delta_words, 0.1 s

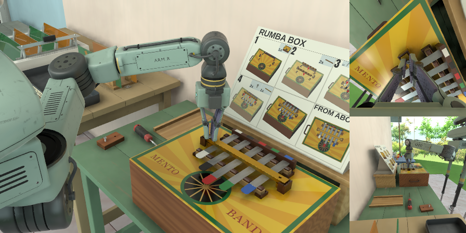R 97 531 834, 0 100 0, 100 0 8, 7. Base. Camera 737, 0 50 87, 100 0 0

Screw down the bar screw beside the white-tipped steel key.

R away 1 cw 27 close 7 B500500500
